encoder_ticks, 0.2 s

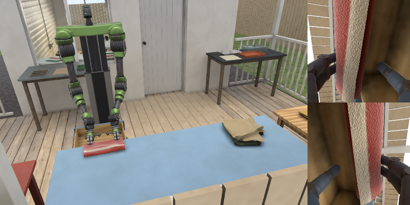R joints -17 2 65 -22 -30 33, 625 -115 776, 98 0 -17, 17 0 98, 70, tips 0 -44 146, 12 43 146, -12 43 147. L joints -21 3 63 -26 -31 38, 625 93 776, 98 0 -18, -18 0 -98, 70, tips 0 44 146, 12 -43 146, -12 -43 146. Torso joints 685. Base. Camera 2100 77 1857, -87 19 -45, 23 97 -4
1849,2073,2784,1794,1706,2425,70,0,-44,146,12,43,146,-12,43,147,1813,2087,2768,1755,1694,2484,70,0,44,146,12,-43,146,-12,-43,146,685,0,0,2048

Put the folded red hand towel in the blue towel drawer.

1848,2069,2788,1792,1706,2428,68,0,-43,146,12,41,147,-12,40,147,1812,2083,2771,1753,1694,2486,67,0,44,146,12,-41,147,-12,-41,146,685,0,0,2048
